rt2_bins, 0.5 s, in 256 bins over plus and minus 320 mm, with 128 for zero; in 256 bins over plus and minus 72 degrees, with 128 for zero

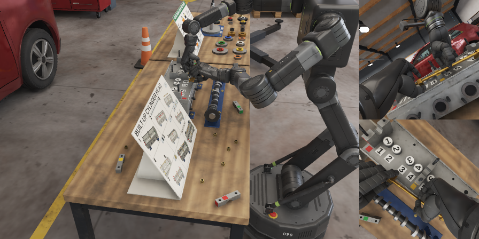R 536 -53 140, -60 10 -79, 79 20 -58, 0, tips 19 36 107, 19 53 108, 7 45 62, -10 43 56, -22 42 51. L 538 45 158, 73 -18 -66, -66 6 -75, 14, tips 15 -27 125, 15 -67 125, 6 -44 74, -10 -40 66, -21 -39 60. Base. Camera 329 1465 860, 16 -82 -55, -98 -18 -1

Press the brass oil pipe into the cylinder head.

0 128 128 128 128 128 128 255 128 128 128 128 128 128 128 128 128 128 128 128 128 128 128 126 128 129 128 127 132 244 128 125 128 129 130 128 128 128 128 128 128 128 128 128 128 128 128 128
